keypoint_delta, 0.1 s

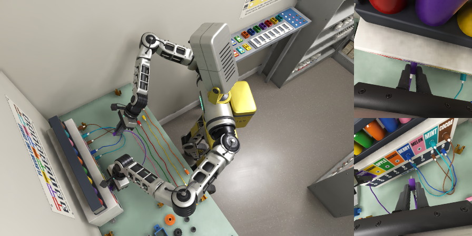R -235 1055 496, -53 75 -38, -40 18 90, 14. L -238 1125 252, -35 91 -23, -56 0 83, 14. Base. Camera 1277, 4 88 48, 100 -5 0

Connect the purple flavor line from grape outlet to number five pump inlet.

R500500500495502513506497488 L501499501493500509505500490 B500500500
